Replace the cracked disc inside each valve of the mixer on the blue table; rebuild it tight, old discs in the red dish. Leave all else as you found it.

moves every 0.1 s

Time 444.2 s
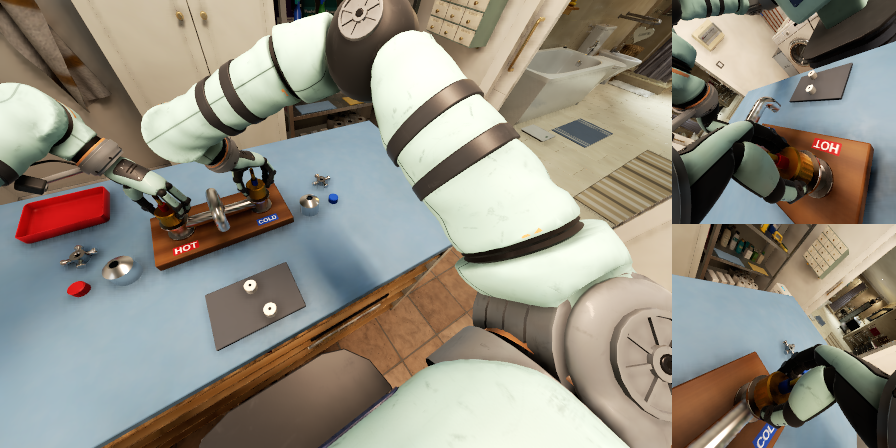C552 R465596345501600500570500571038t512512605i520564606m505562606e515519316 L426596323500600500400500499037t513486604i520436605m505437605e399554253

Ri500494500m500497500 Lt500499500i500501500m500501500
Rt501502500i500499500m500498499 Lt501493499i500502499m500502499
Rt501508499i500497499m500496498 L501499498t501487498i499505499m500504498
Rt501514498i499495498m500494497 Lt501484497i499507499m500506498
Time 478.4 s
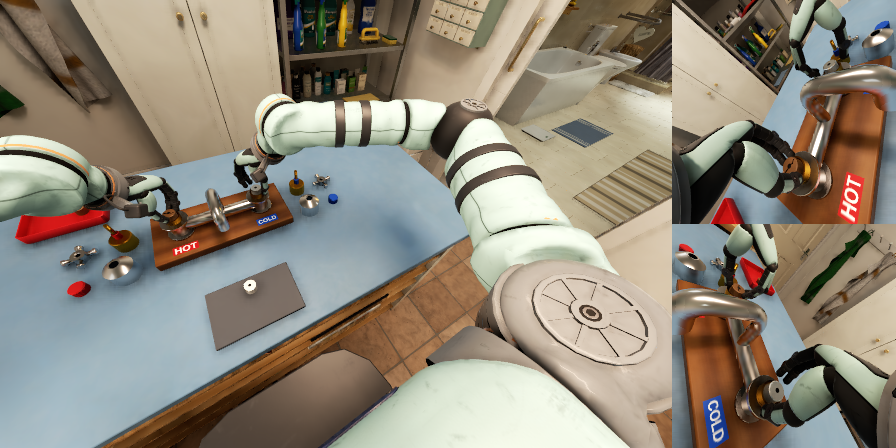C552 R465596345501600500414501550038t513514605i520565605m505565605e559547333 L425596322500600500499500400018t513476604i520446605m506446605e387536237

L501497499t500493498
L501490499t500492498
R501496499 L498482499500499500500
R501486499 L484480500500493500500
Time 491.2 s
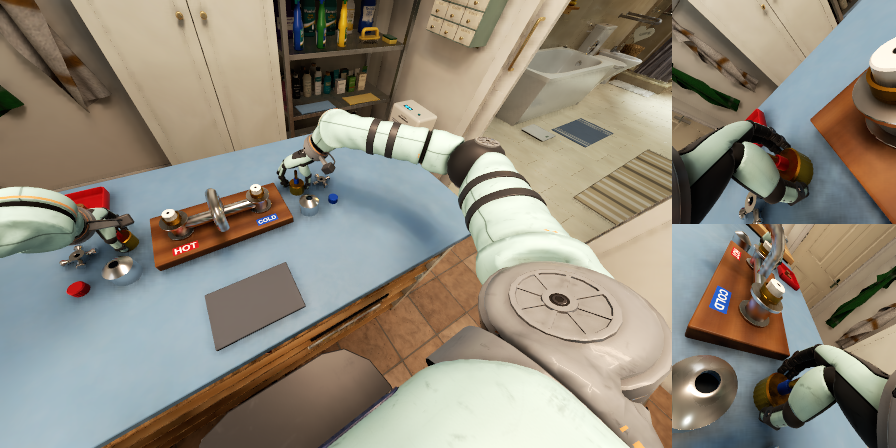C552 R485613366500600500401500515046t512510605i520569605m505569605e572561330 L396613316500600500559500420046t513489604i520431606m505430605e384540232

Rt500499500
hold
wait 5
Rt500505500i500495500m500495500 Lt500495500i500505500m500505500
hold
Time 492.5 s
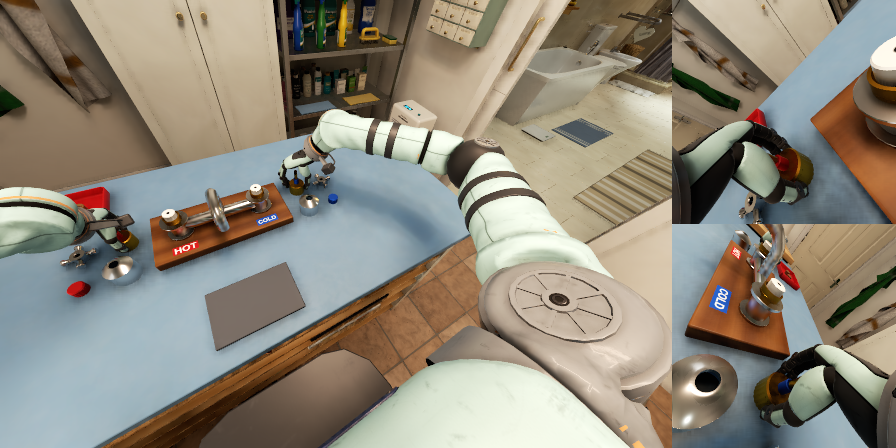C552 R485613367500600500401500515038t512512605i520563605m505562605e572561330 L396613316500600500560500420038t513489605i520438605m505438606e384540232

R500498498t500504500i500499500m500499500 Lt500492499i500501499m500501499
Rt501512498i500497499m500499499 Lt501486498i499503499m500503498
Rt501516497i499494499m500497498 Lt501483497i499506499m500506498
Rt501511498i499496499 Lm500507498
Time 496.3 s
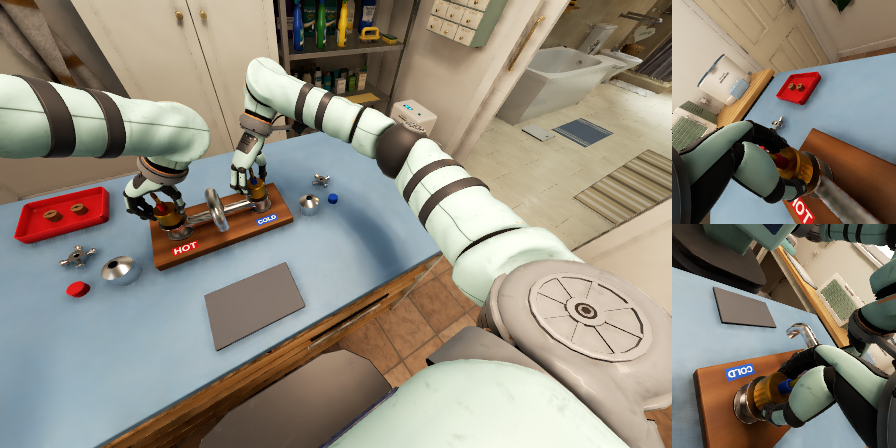C552 R464595344500600500449500414035t512514604i520562605m505561605e537557331 L425595322500600500597500524035t513485604i520437605m505438605e425518264

R500499498500517500500 L500499499500517500500
R500499498500535500500 L500499499500535500500
R501499499500545500500e540499505 L500499499501545500500
R501499499500551500500 L500499499500550500500
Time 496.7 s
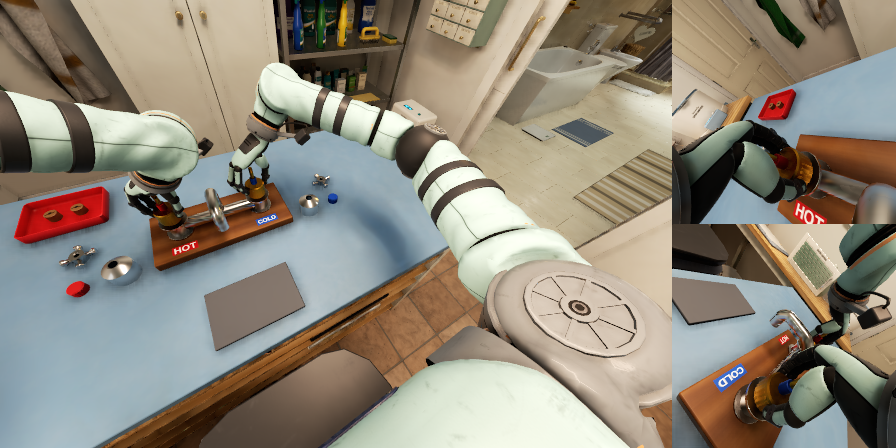C552 R464595344500600500422501437035t511514604i520562605m506561605e549557333 L425595322500600500599500490035t513485604i520437605m505438605e415517259

R501499499500553500500t504516497 L500499499500552500500e456511471
R501499498500553501500 L500499499500553499500
R501499498500553501500 L501499499500553499500
R501499498500553501500 L501499498500552500500
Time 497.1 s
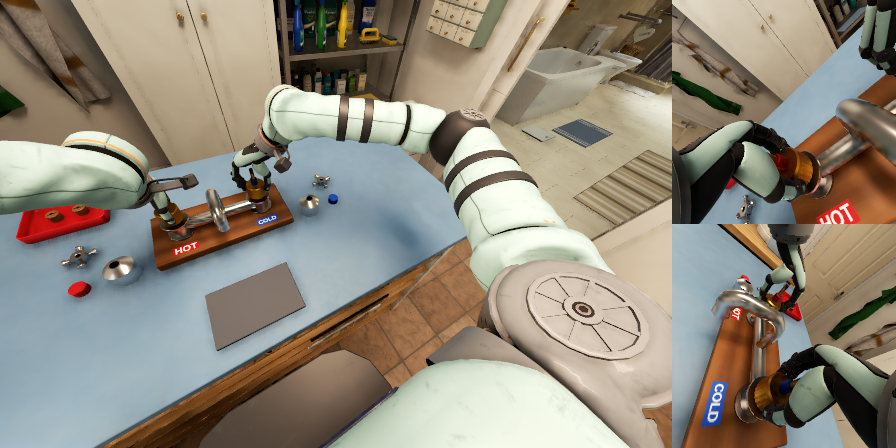C552 R465595345501600500402501522035t511515604i520562605m505562605e560550333 L425596322500600500553500415035t513485604i520437605m505438605e397524246

R501499498500552501500 L501499498500552500500e475518474
R501499498500551501500t505516497m499493498 L501499498500551499500
R501499498500550500500 L501499498500549499500
R500499498500549500500 L501499499500548500500e490531495
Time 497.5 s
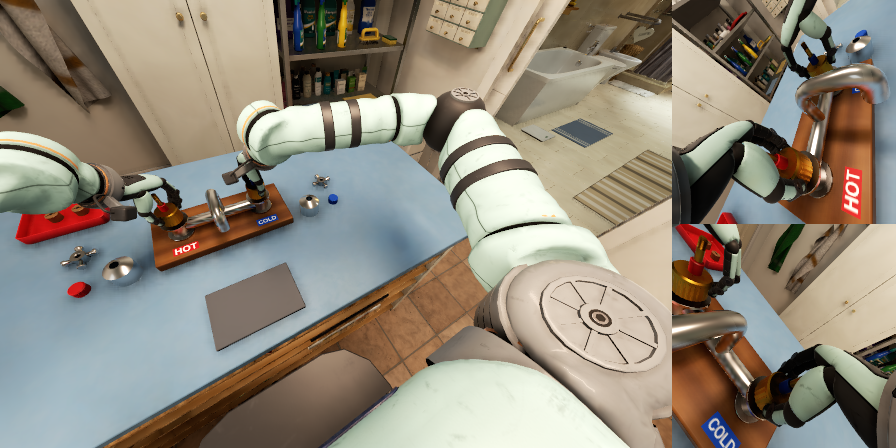C552 R465595345500600499445500584035t512515604i520563605m505562605e552543333 L425596322499600500479499402035t512485604i520437605m505437605e388531236

R500499498501550500500 L500499499500549500500
R500499498501552499500 L500499499500552499500
R500499498500553499500 L501499499500554499500
R500499498500553499500 L501498498500553500500
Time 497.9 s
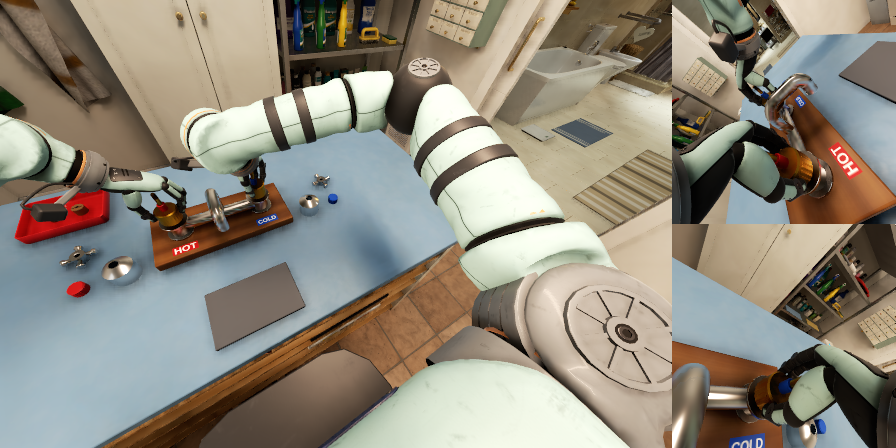C552 R465595345500600500520500598035t512515604i520563605m505562605e533534329 L425595322500600500416500445035t513485604i520437605m505438605e389546241

R500500497500547499500e446463469 L502498498501547500500
R501500498500540499500e447453458 L502498499501539500500t500486497i500509498e527518532
R501498499501526500500t503514498e463470466 L501498498500525501500
R500497500502510501500
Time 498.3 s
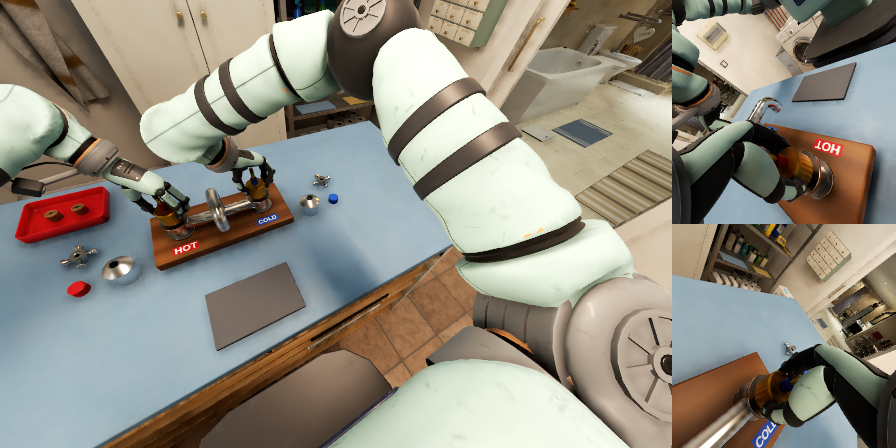C552 R465595344501600500570500571034t513516604i520564605m504562605e514518315 L426595322501600501400501500035t512485604i520437605m505438605e398553252

L501498498500502501500
R500498499500501500500 L501498498500500501500
R500498499
hold
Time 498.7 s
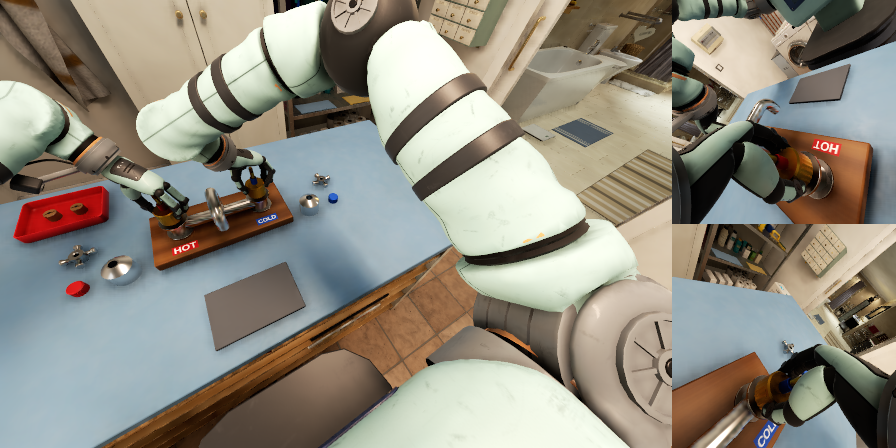C552 R465595344500600500572500570034t512516604i520563605m504562605e513517314 L426595322500600501400500501035t512485604i521438605m505438605e398553252

R500499499t503513498 Lt501486498i499506499m500507498
Rt501506499i500496499m500497499 Lt501494500i500503500m500503500e504505503
Rt500499500i500501500m500501500 Lt500501500i500499500m500499500
R501499499500499500500t500499500 L500499499500499500500
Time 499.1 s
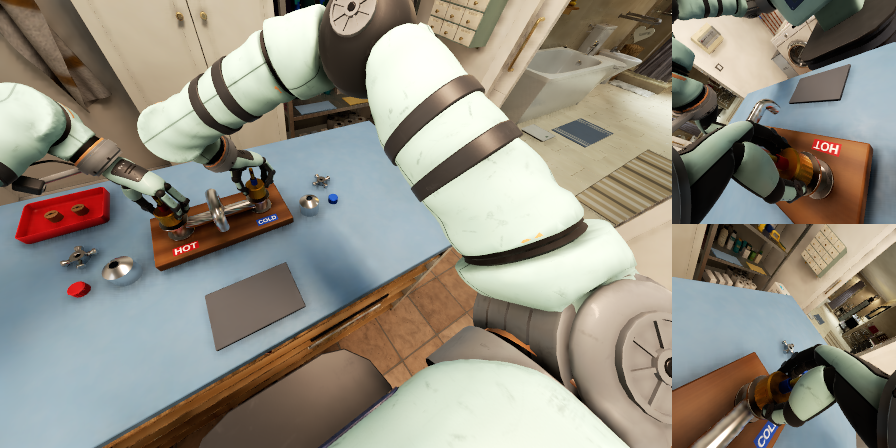C552 R465595344500600500572500570036t512515604i520564605m504563605e513517314 L426595322500600501400500501037t512486604i521437605m505437605e398554253

Rt500498500i500502500m500502500 L500499499t500501500i500498500m500498500e502506502
R500499499500488500500t500498500i500502500m500502500 L500498498500487500500t500502500i500498500m500498500e493508493
R500499500500471500500t500496500i500504500m500504500 L501499498500471500500t500504500i500496500m500496500
R501498499500458500500t501495500i500504500m501506500 L501498499500458500500t501504500i500496500m500495500
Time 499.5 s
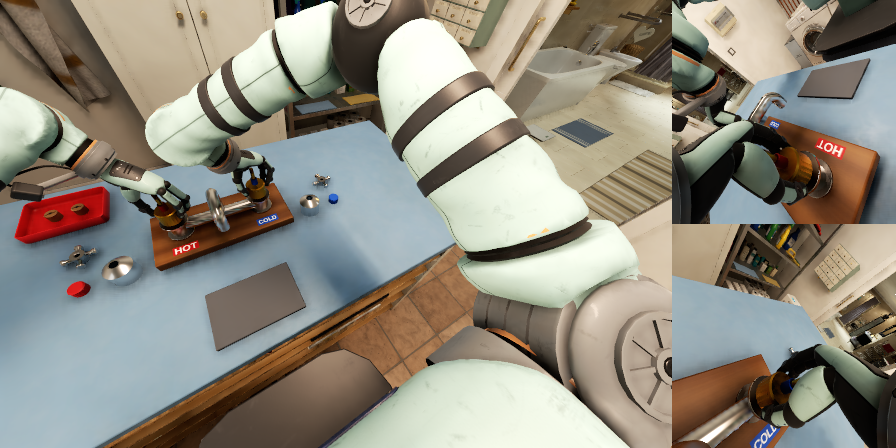C552 R465595344500600500555500584041t512512604i520567605m504566605e518516316 L426595322500600500402500479042t512488604i521434605m505434605e394556247

R502498498500451500500t501497500m501504500 L501498499500451500500
R502498499500448501500 L501498499500448500500
R502499500500448501500 L502498499501447500500i499499500
R502499500500448500500 L502499500501448500500
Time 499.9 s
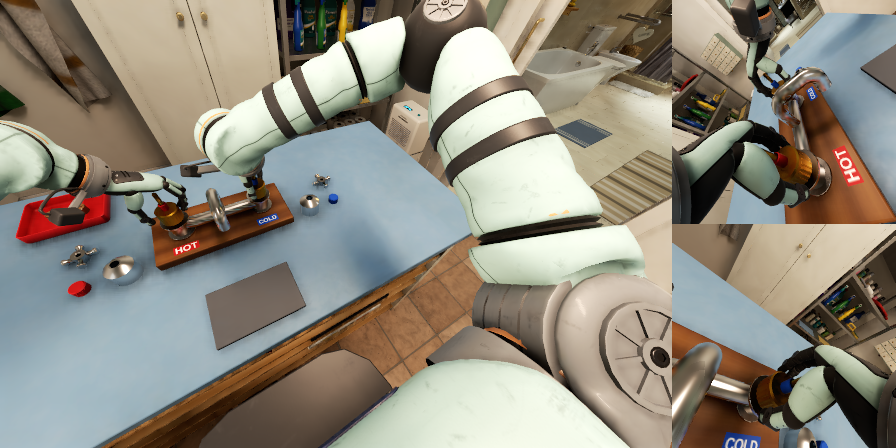C552 R465595344501600500480500598048t513509604i520570605m505570605e538520327 L425595322499600500445499416048t512491604i520431605m505430605e386551236

R501499500499448500500 L502499499501448499500
R501499500499448501500 L501498499501448499500
R502499500499449501500 L500498500500449500500
R502499500499451500500 L500498500500450500500
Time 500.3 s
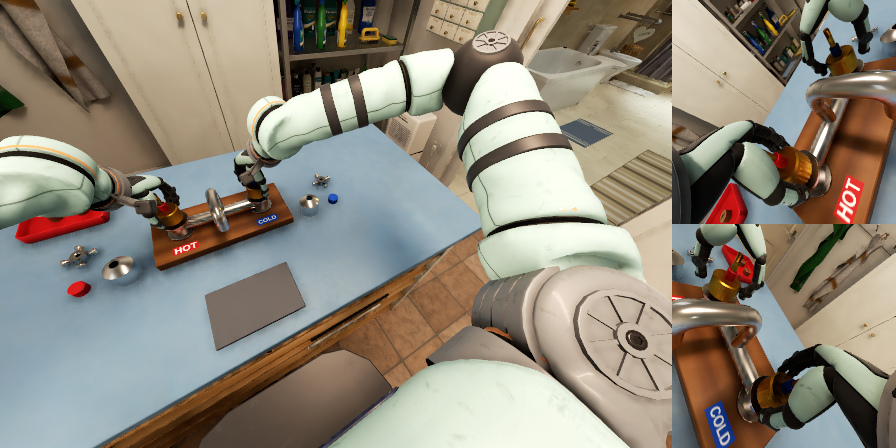C552 R465595344501600500416501554048t513509604i520570605m505570605e555528331 L425596322500600500520500402048t513491604i520431605m505430605e387543238

R500498501500452501500e511528506 L501498500501451500500
R499498501500452501500 L501498500500450500500
R500499500499449500500 L500499500499448500500e536474536
R500499499499447500500 L500498499499448501500
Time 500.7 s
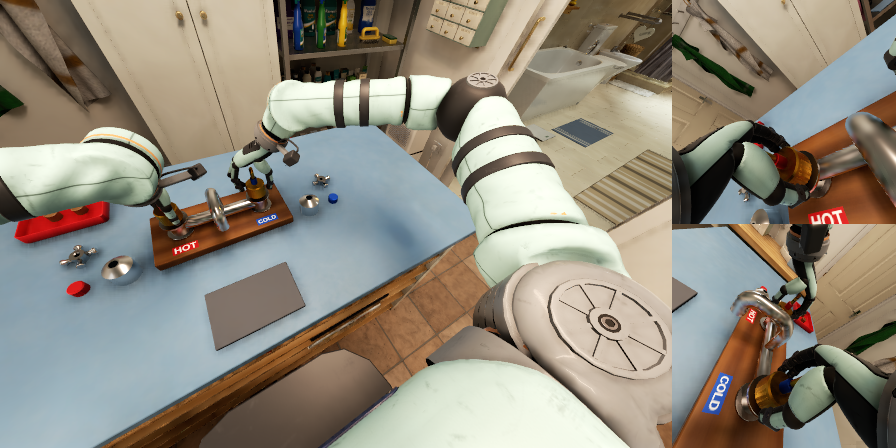C552 R465595345502600501402502482048t513509604i520570605m505570605e557540333 L426596322501600501583499444048t513491604i520431605m505430605e398534251

R500499499499447501500 L500497498499447501500
R500498498499451501500 L501498498499451501500e547479529
R499498498500459500500e460521494 L501499498499459500500e556467524
R500498498501471500500 L501497499500470500500e552470516
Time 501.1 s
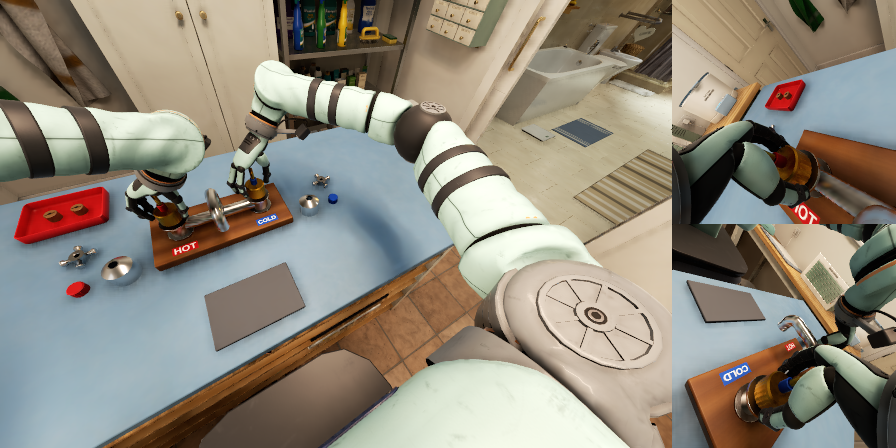C552 R465595345500600500433499425048t513509604i520570605m505570605e542551332 L426596322500600500600500505048t513491604i520431605m505430605e419522263

R501499498501486500500e481509496 L500494500501486501500
hold
L500498498500500500500
hold
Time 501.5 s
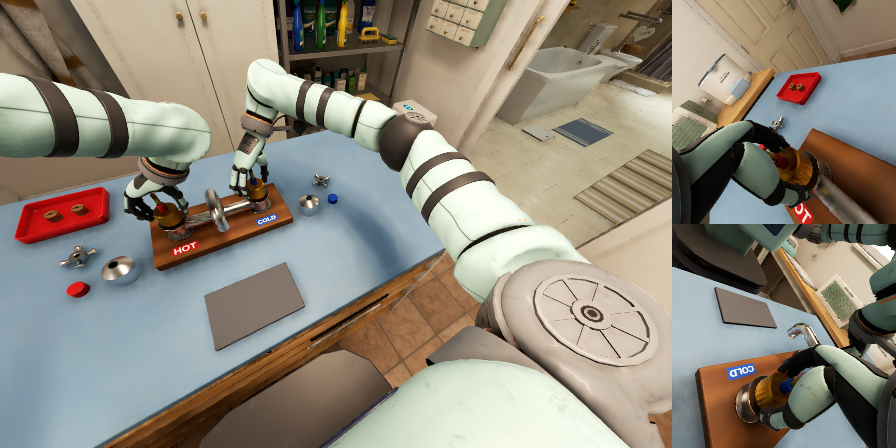C552 R465595345499600500449500414048t513509604i520570605m505570605e538553331 L425595322500600501597500525048t513491604i520431605m505430605e426518265

hold
Rt500503500i500498500m500498500 Lt500497500i500502500m500502500
Rt500506500i500495500m500495500 Lt500494500i500505500m500505500
Lm500505500
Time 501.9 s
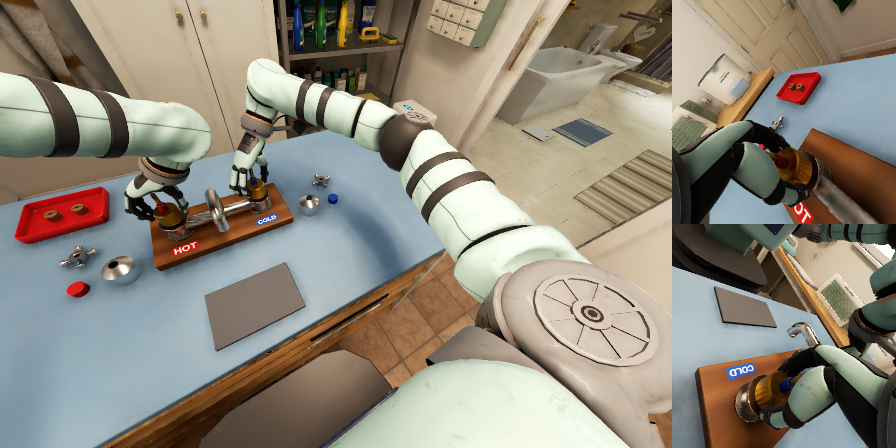C552 R465595344500600500449500414044t513512604i520568605m505568605e538553331 L426595322500600501597500525044t513489604i520433605m505432605e426518264

R500498498t500505500i500495500m500495500 Lt500495500i500505500m500505500
Rt500504500i500495500m500495500 Lt500496500i501500500m500505500
Rt500499500i500495500m500495500 Lt500499500i500499500m500500499
Rt500504500i500498500m500499500 Lt500496500i500502500m500502499
Rt501511498i499496499m500497499 Lt501490498i499506499m500505498
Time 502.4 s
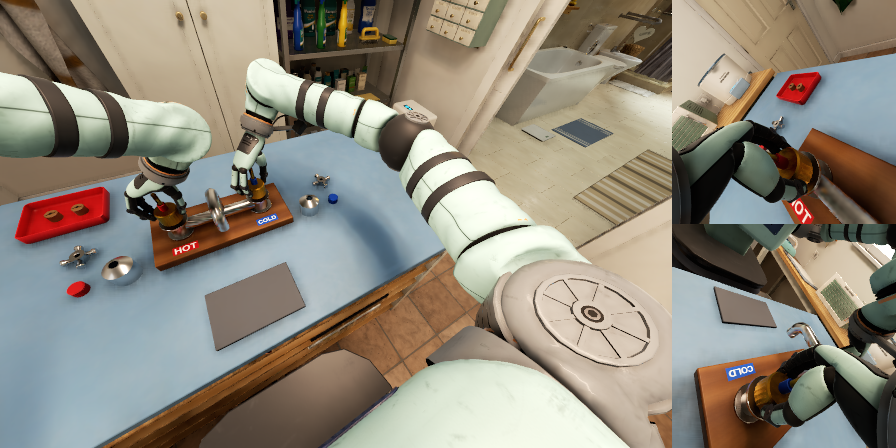C552 R465595344500600500449500414037t513513605i520563606m505563606e538553332 L426595322500600501597500525038t513486605i520435605m505435605e426518265

R501499499500502499500t501517497i499494499m500495498 L500499499500502500500t500492499i500505500m500505499
R501499499500516499500m500494498 L499499499499515500500t500492498m500505499
R500498498500532499500t501516497i499491499m500492498 L499499498499532499500t500491498i500505499
R500498498501543500500i499491498m500491498 L500499498500544499500t500489498m500505499
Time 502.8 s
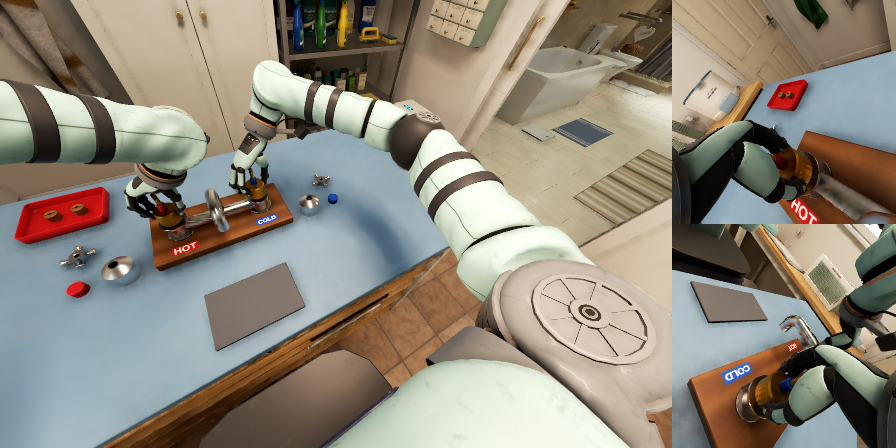C552 R465595344501600500429501429035t512516604i520563606m505564605e544553332 L425595322500600499600500500036t513485604i520437605m505436605e420517262

R500499498501550500500t502515497 L500499498500550500500t500488498
R500499499500553501500 L500499498500552500500t500487498i499505500m500506499
R500498499500553501500 L500499499501553499500
R500499498501553500500 L499499499501554499500t500486497i499508499m500508498
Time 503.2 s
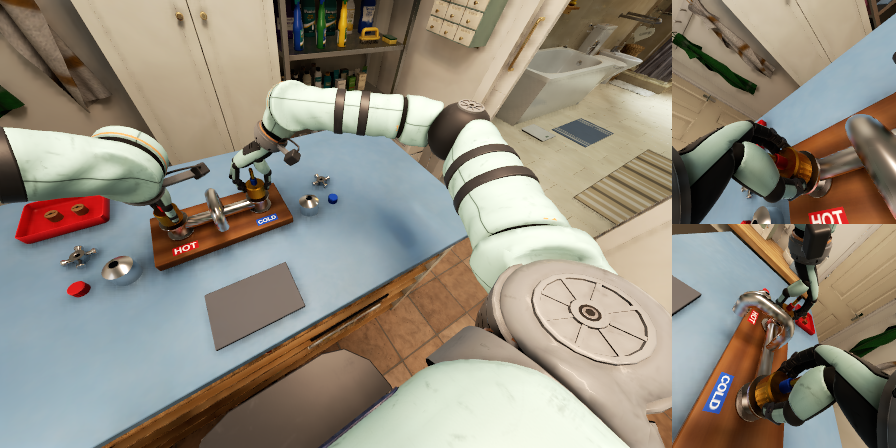C552 R465595345502600500400502500035t512516604i521563605m506564605e559546333 L425596322500600499571500430035t513484604i520436605m505436605e402521250

R500499498501553500500 L499499499500553499500
R500499499500552501500 L499499499500552499500
R500499499500551501500e475481498 L500499498500551499500
R501498499501550500500 L500499499500550499500
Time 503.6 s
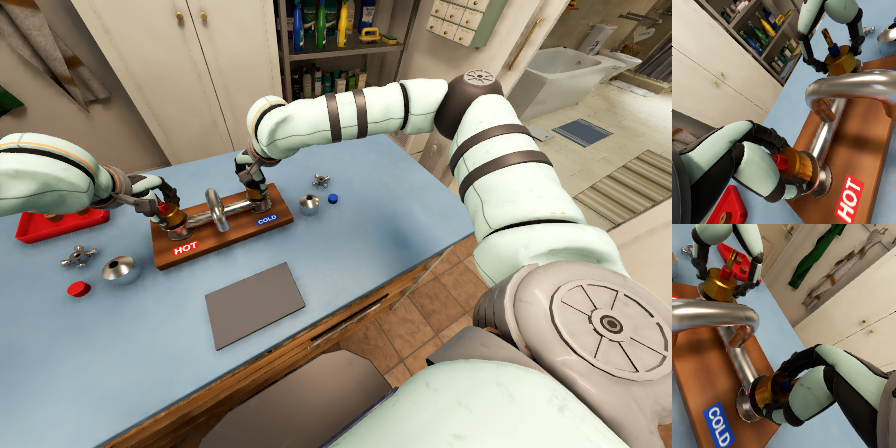C552 R465596345501600499430501571035t512516604i520563605m506563605e554536333 L425596322499600499500499400035t514484604i520437605m505436605e389529238

R501498499501549500500 L500499499501549499500e488532492
R500499499501550500500 L499499499501550499500
R500499499501552499500 L499499500500552499500
R501499499501553499500 L500499500500553499500t498486498
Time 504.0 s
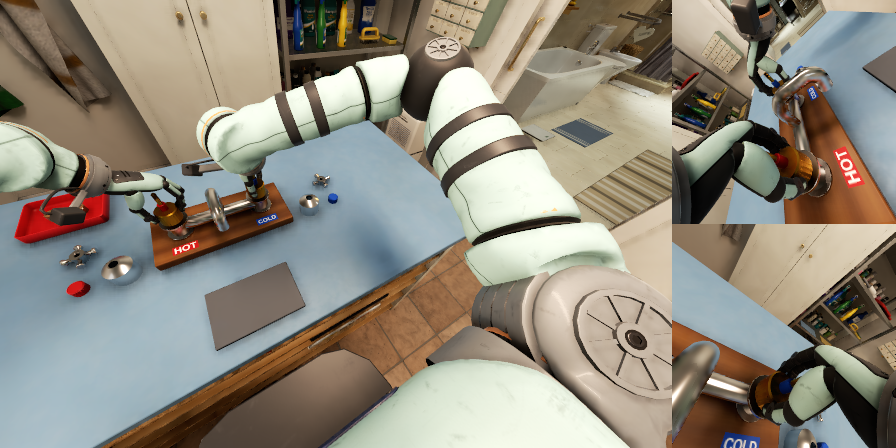C552 R465595345500600499499501600035t512516604i521563605m506563605e536529329 L425595322499600499431499428035t515484604i520436605m505436605e387543238

R501499499501553499500 L501499499500553498500
R501499499501548499500e453487476 L501499499500548499500
R501500498500540498500e455480468 L501499499500540499500e528519533
R501498499501526499500t503516497e465483472 L501499499500527500500
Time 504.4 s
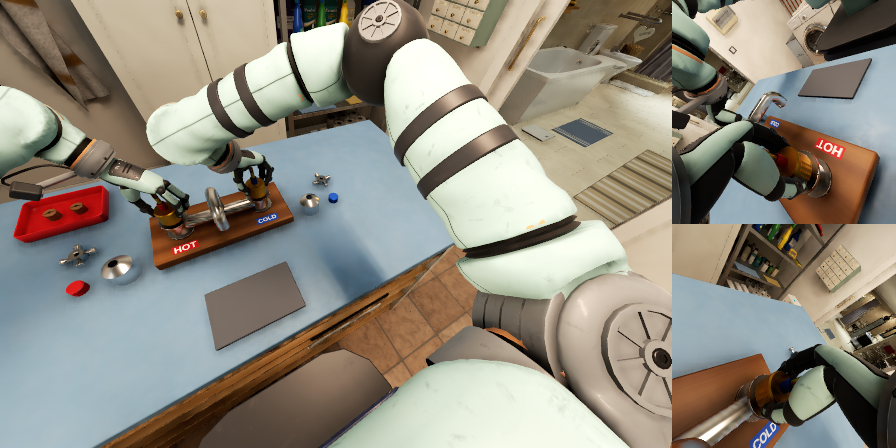C552 R465595344501600499565500576035t513516604i521563605m506563605e516520317 L425595322500600500400500491035t514483605i520436605m505436605e396552250

R500498499501510500500 L501499499500511500500
R501498499500502500500
hold
Rt502515497m499493498 Lt498487497
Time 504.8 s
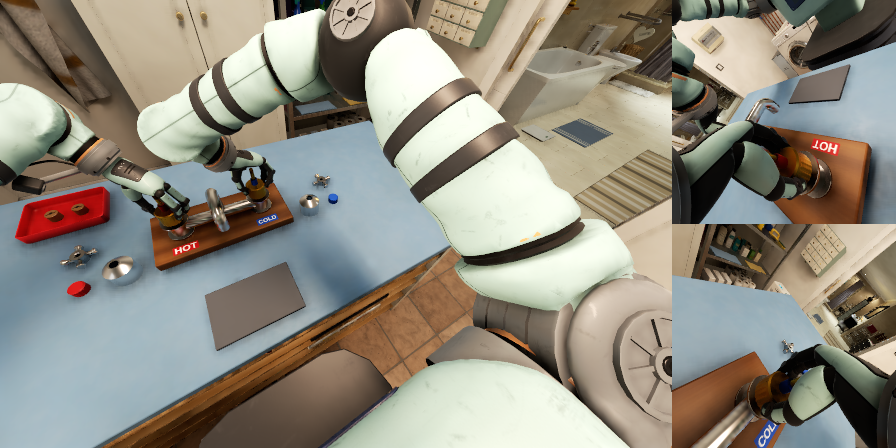C552 R465595345501600500572500569035t513516605i520563605m506563605e513518315 L425596322500600500400500501035t513483605i520436605m505436605e399553253

Rt501507499i499496500m500496499 Lt499494499i500504500m500504500e503506503
Rt500499500i500501500m501500500 Lt500501500i500499500m500500501
R501498499501499500500m500501500 Lm500499500
Rt500498500i500502500m500502500 Lt500501500i500498500m500498500e504507502
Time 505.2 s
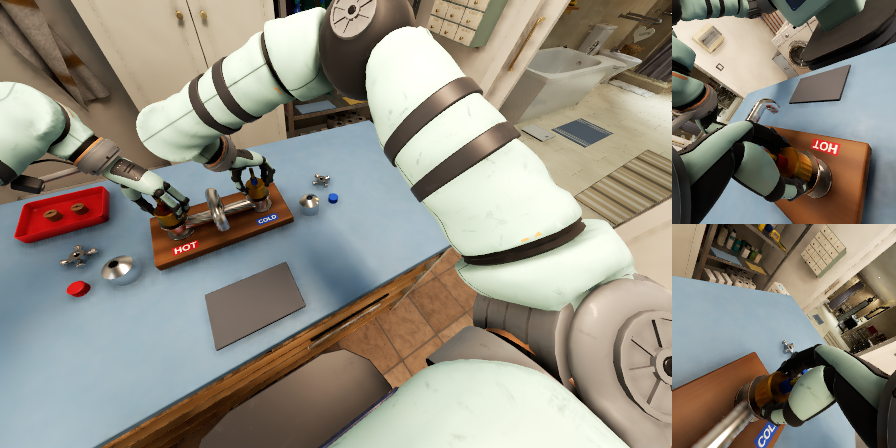C552 R465595344501600500572499570038t513514605i521564605m506565605e513518314 L425595322500600500400500501038t513485605i521435606m505435606e399554253

R501499499500489500500t500498500i500502500m500502500 L501499499500489500500t500502500i500498500m500498499
R501499499499473500500t500497500i500503500m500503500 L501499499500472500500t500503500i500497500m500497500
R501498499499459500500t500496500i500504500m500504500 L501499498500459501500t500506500i500496500m500495500
R501498499500451500500 L501498498500451501500m500497500
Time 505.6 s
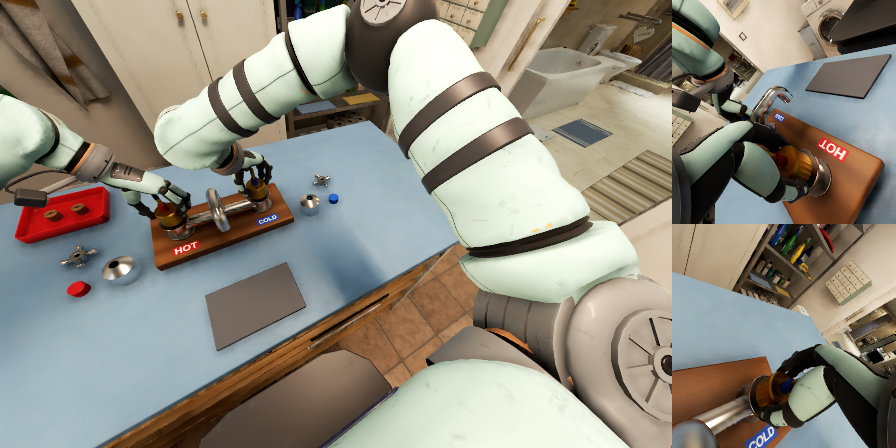C552 R465595344501600500541500591044t513511605i521567605m506568605e522517319 L425596322500600499407499464044t513488605i521432606m505431605e392556245

R502499499500449501500 L501498499500448500500t499503500i499498500m500499500
R502499499499448501500 L502498500501448500500i499500500
R502499500499448500500e548517518 L502498500501448500500
R502499500499448500500 L502499499501448499500
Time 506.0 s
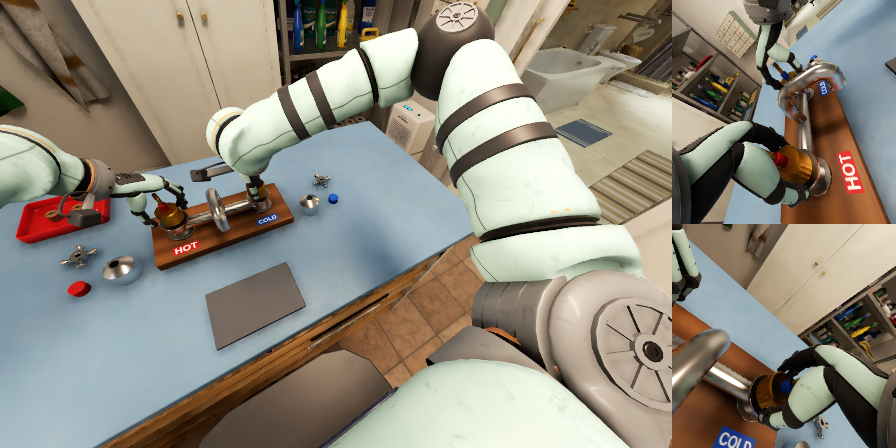C552 R465596345502600500463500593047t513509605i520569605m506570605e542522328 L425596322499600499461499408048t513491605i520430606m505430605e385549235

R501499499499448501500 L502498499501448499500
R502500500499449501500 L500499499500449500500
R501499501499450500500 L500498500500450500500
R500499501499451501500e512527506 L500498500500450501500
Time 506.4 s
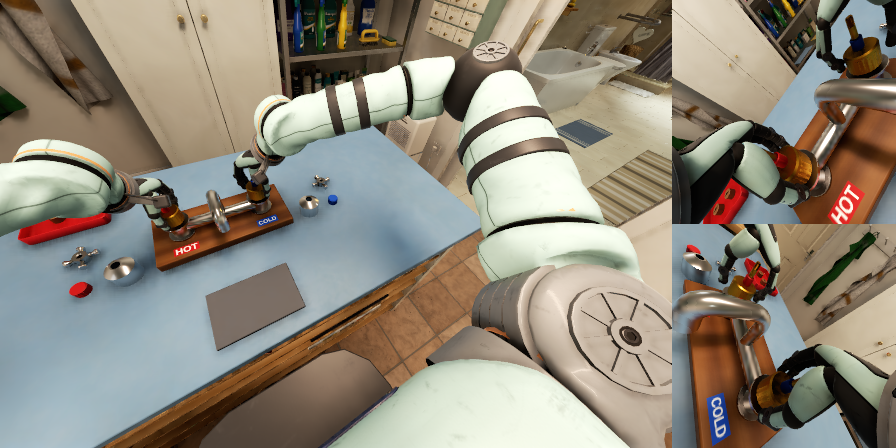C552 R464596345503600501408502539047t513509605i520569605m506570605e556530332 L425597322501600499536499407048t513491605i520431606m505430605e388543241

R500498501499452501500e506538507 L500498500500450501500
R500499500499450500500 L501498500499449501500e534477536
R500498499498448500500 L501497499499448501500e541471535
R501499498498447501500 L500497498499447501500
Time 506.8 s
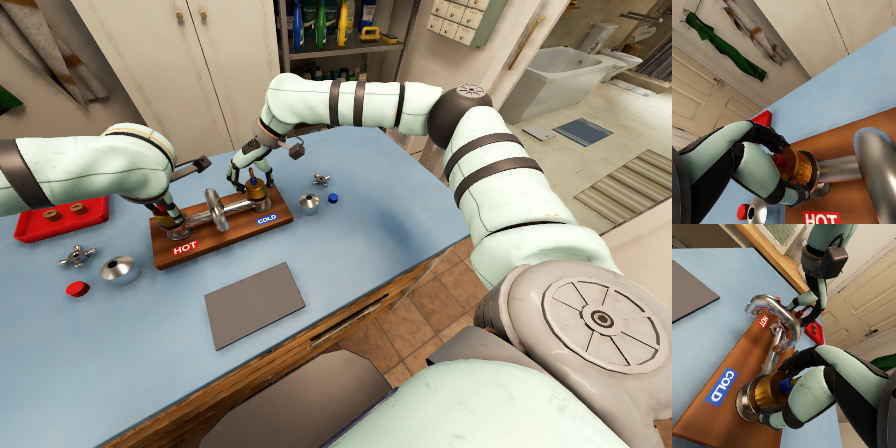C552 R465595344502600500406502465047t513509605i520569605m506570605e554544333 L425596322501600500591499459048t513491605i520431606m505430605e402532254

R500498498499450501500 L500497498499450501500e545480528
R499499498500458500500e457521495 L501499498499458501500e552473525
R499499498501469500500e465519494 L501497499500469501500e550472518
R500499498501485500500 L500495500501484500500
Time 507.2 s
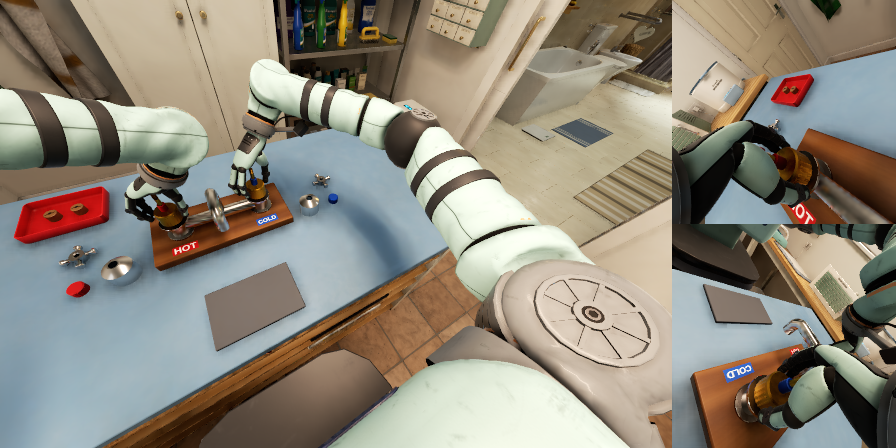C552 R465595344500600500442500419047t513509605i520569605m506570605e539553332 L425596322500600499599500517048t513491605i520431606m505430605e423520264

hold
R500498498
R500499498500500499500
hold
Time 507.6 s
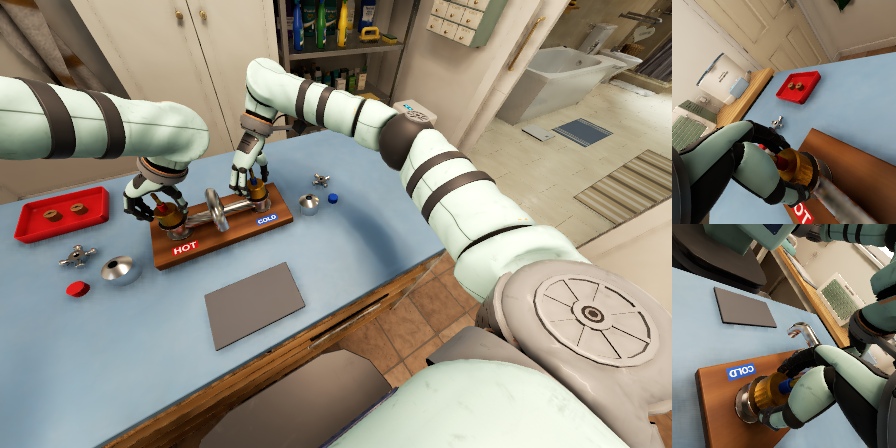C552 R465595344500600500449500414047t513509605i520569605m506570605e538553331 L425596322500600500597500525048t513491605i520431606m505430605e424519264

hold
Rt500505500i500495500m500495500 Lt500496500i500504500m500505500
Rt500506500
Ri500495500m500495500 Lt500495500i500505500m500505500
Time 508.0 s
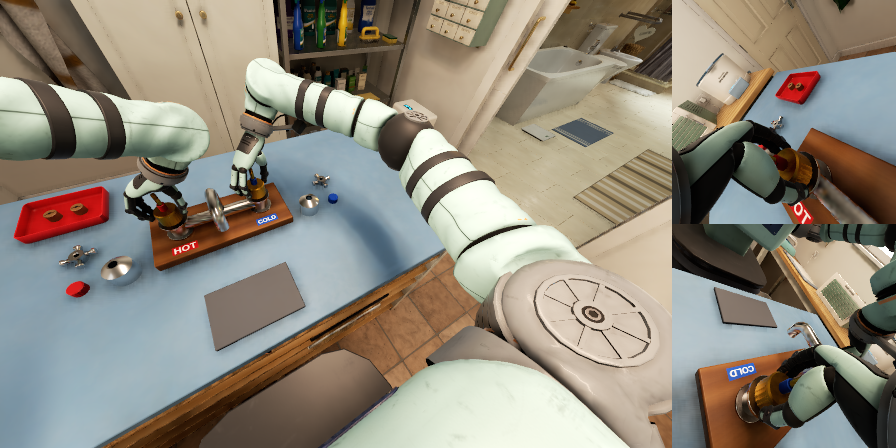C552 R465595344501600500449500414041t513512605i520566605m506566605e538553331 L425596322500600500597500525043t513489605i520433606m505434606e424519264

Rt500505500i500495500m500495500 Lt500496500i500505500m500505500
Rt500499500i499495500m500495500 Lt500496500i500506500m500505500
Rt500502500i499499500m500499500 Lt500501500i500506500m500505500
Rt500508499i499497500m500497499 Lt500496499i500502499m500502499
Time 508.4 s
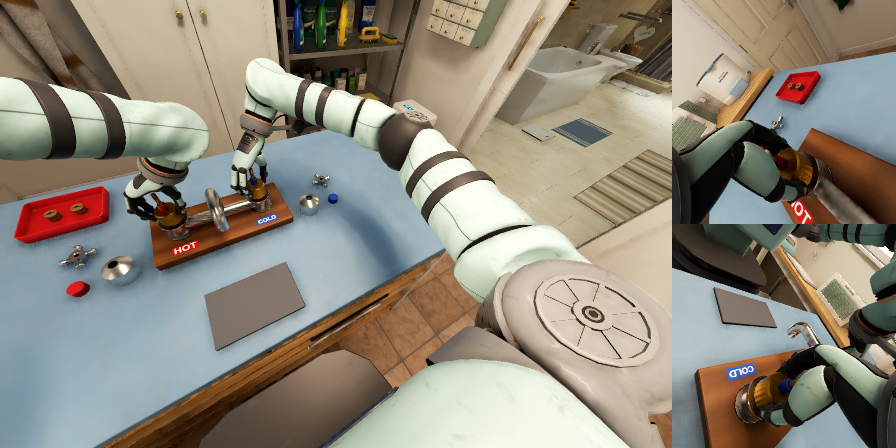C552 R465595344501600500449500414038t513513605i520563606m506563606e538553331 L425596322500600500597500525037t513487605i520438606m505438606e424519265

Rt501515497i499495499m500495498 Lt501489498i500504499m500504498
Rt501516497i499493499m500494498 Lt501483497i499506499m500506498
Rt501516497i499491498m500492498 Li499507499
R500498498500506500500 L500498499500506500500t501484497i499509498m500508498
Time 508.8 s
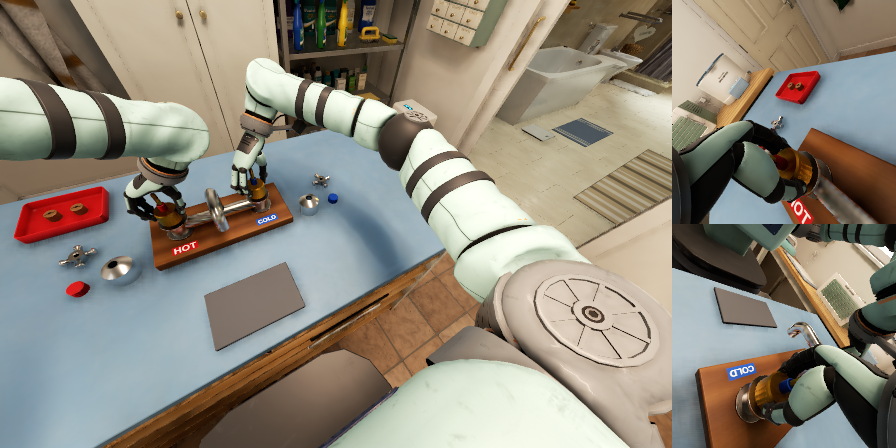C552 R465595344501600500449500414035t513516604i520563606m506563605e538553331 L425596322500600500597500525035t512486604i520438606m505438605e424519264

R500498498501522500500 L500498498500522501500
R501498499501538500500m499492498 L500498498500537500500
R501499499500547501500 L500498499500547500500
R501499499500551501500 L500498499500551500500e459507474
